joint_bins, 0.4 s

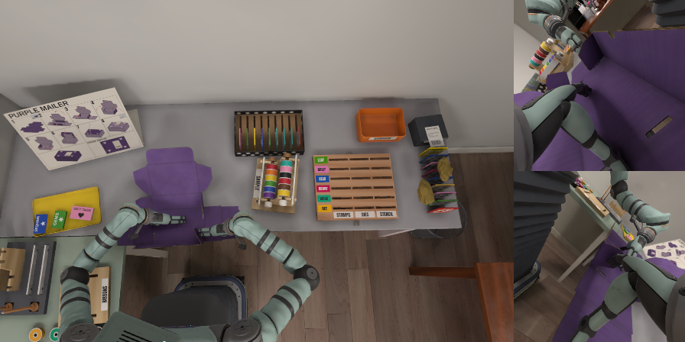R joints 41 52 -44 109 108 -72 -21, 405 -120 824, -5 7 -100, 3 100 7, 81, tips 12 -31 89, 18 109 90, 3 111 91. L joints 42 37 -37 94 101 -84 -22, 462 93 798, -1 -3 -100, -5 100 -2, 81, tips 13 31 89, 18 -110 89, 4 -110 91. Torso joints 230. Base. Camera 277 -283 2206, 27 0 -96, -3 -100 -1

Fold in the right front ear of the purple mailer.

125 113 119 137 104 131 149 255 128 128 128 128 129 128 128 128 128 128 128 128 128 128 128 128 255 128 128 128 128 128 128 128 128 128 128 128 128 128
